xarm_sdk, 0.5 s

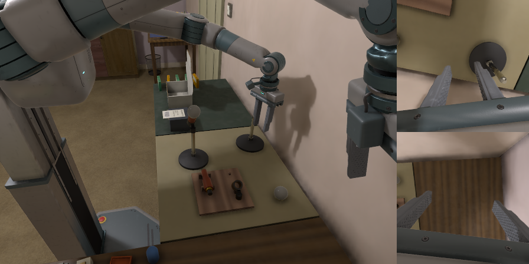R 602 -576 1230, 27 -10 -96, -24 -97 3, 128. L 731 19 954, 0 0 -100, -34 94 0, 48. Base. Camera 320 -722 1494, 16 80 -58, 98 -20 0
right.set_servo_cartesian([601.6, -576.3, 1230.4, 178.1, -16.6, -13.4])
right.set_gripper_position(850)
left.set_servo_cartesian([731.1, 18.5, 953.6, 179.8, -0.2, -160.4])
left.set_gripper_position(319)
base.move(0.0, 0.0, 0.0)

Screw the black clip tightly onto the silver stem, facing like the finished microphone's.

right.set_servo_cartesian([601.1, -576.0, 1230.9, 178.1, -16.6, -13.4])
left.set_servo_cartesian([669.0, -96.9, 920.4, 179.9, 0.0, -122.5])
